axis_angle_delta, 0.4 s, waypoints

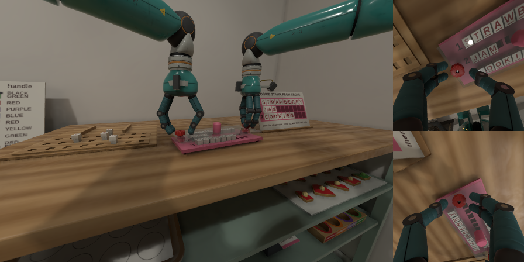R 587 -300 57, 0 0 -100, -97 25 0, 40, tips 0 -29 145, 12 28 147, -12 28 146. L 543 -64 55, 0 2 -100, -38 -93 -2, 39, tips 0 29 145, 12 -28 146, -12 -28 146. Base. Head -14 14. Camera 188 -22 136, 94 -23 -24, -24 -97 0

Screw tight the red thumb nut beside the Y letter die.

right position: 0.0 0.2 0.0; rotation: -0.01 -0.01 1.00 55.5; gripper: 4.0; thumb: 0.0 -0.1 0.0; index: 0.0 0.0 0.0; middle: 0.0 0.0 0.0
left position: 0.2 0.1 0.0; rotation: -0.01 -0.02 1.00 55.3; gripper: 4.0; thumb: 0.0 -0.1 0.0; index: 0.0 -0.1 0.0; middle: 0.0 0.0 0.0
base: 0.0 0.0 0.0
head: -0.1 0.0
